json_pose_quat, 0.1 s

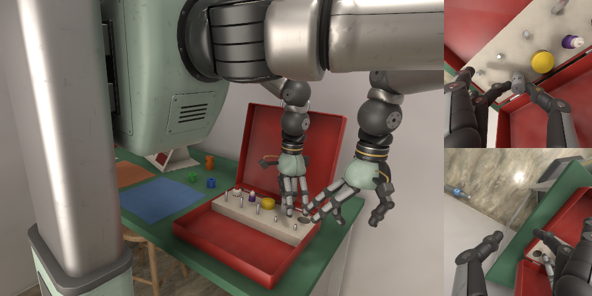R 355 -338 146, 0 0 -100, -68 73 0, 51, tips 0 -35 145, 23 103 129, 0 34 147, -23 103 129. L 426 -119 86, 0 0 -100, 59 80 0, 20, tips 0 20 145, 23 -79 144, 0 -17 147, -23 -79 144. Base. Camera -245 -485 481, 69 65 -31, 69 -72 2
{"right": {"position": [0.355, -0.338, 0.146], "rotation": [0.001, -0.364, 0.931, 0.001], "gripper": 0.051, "thumb": [0.000, -0.035, 0.145], "index": [0.023, 0.103, 0.129], "middle": [0.000, 0.034, 0.147], "ring": [-0.023, 0.103, 0.129]}, "left": {"position": [0.426, -0.119, 0.086], "rotation": [0.001, -0.312, -0.950, 0.000], "gripper": 0.020, "thumb": [0.000, 0.020, 0.145], "index": [0.023, -0.079, 0.144], "middle": [0.000, -0.017, 0.147], "ring": [-0.023, -0.079, 0.144]}, "base": [0.000, 0.000, 0.000]}

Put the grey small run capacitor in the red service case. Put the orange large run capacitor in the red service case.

{"right": {"gripper": 0.052, "thumb": [0.000, -0.036, 0.145], "index": [0.023, 0.102, 0.129], "ring": [-0.023, 0.102, 0.129]}, "left": {"position": [0.427, -0.119, 0.085], "gripper": 0.005, "thumb": [0.000, 0.011, 0.142], "index": [0.023, -0.078, 0.145], "middle": [0.000, -0.005, 0.142], "ring": [-0.023, -0.078, 0.145]}}
